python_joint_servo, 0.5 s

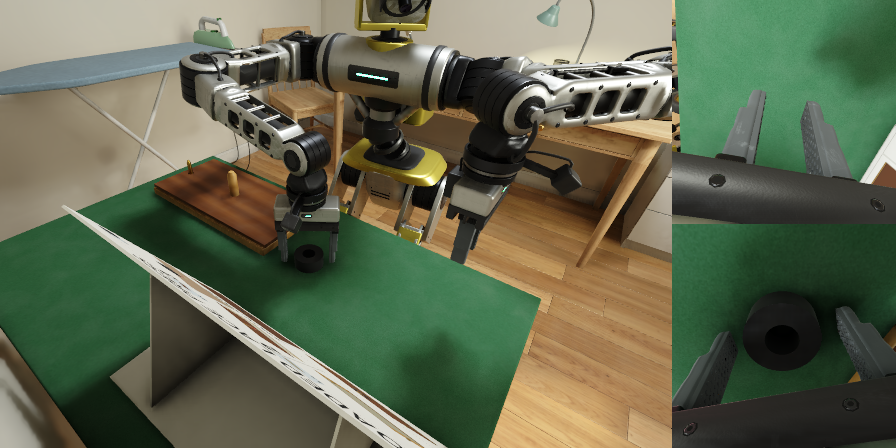R joints 91 8 -101 89 -89 79 50, 411 34 22, 0 0 -100, 51 -86 0, 80. L joints 124 65 -117 112 104 -89 -52, 394 299 147, 0 0 -100, 99 -10 0, 30. Torso joints 311. Base. Camera 837 332 474, -70 -40 -59, -51 86 3
right.servo_j([1.587, 0.131, -1.765, 1.553, -1.554, 1.380, 0.881])
right.gripper.move(0.080)
left.servo_j([2.160, 1.134, -2.036, 1.958, 1.822, -1.554, -0.907])
left.gripper.move(0.030)
torso.move(0.311)
base.move(0.000, 0.000, 0.000)

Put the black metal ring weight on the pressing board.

right.servo_j([1.574, 0.133, -1.771, 1.549, -1.564, 1.365, 0.877])
right.gripper.move(0.040)
